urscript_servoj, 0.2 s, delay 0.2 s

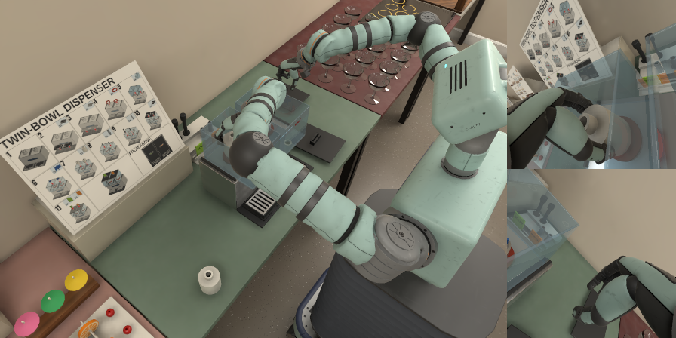R joints 100 64 -90 96 90 -66 78, 602 -199 1041, 0 0 -100, 100 5 0, 19, tips 13 18 104, 12 61 105, 6 37 62. L joints 110 36 -97 83 112 -109 152, 575 96 1026, -1 2 -100, -68 -73 0, 54, tips 13 -7 104, 20 -74 106, 6 -73 105. Torso joints 256. Base. Camera 65 618 1807, 40 -48 -78, -76 -64 1
servoj([1.7488, 1.1240, -1.5688, 1.6726, 1.5690, -1.1595, 1.3613]) # right
rq_move(195) # right
set_thumb([0.013, 0.018, 0.104]) # right
set_index([0.012, 0.061, 0.105]) # right
set_middle([0.006, 0.037, 0.062]) # right
servoj([1.9209, 0.6251, -1.6994, 1.4547, 1.9513, -1.9052, 2.6474]) # left
rq_move(84) # left
set_thumb([0.013, -0.007, 0.104]) # left
set_index([0.020, -0.074, 0.106]) # left
set_middle([0.006, -0.073, 0.105]) # left
set_torso([0.256])
set_base([0.000, 0.000, 0.0000])

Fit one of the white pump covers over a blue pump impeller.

rq_move(196) # right
set_middle([0.005, 0.037, 0.062]) # right
servoj([1.9041, 0.6184, -1.7044, 1.4539, 1.9313, -1.8918, 2.6507]) # left
rq_move(130) # left
set_thumb([0.013, -0.019, 0.104]) # left
set_index([0.020, -0.071, 0.106]) # left
set_middle([0.005, -0.064, 0.104]) # left
set_base([0.000, 0.000, -0.0002])
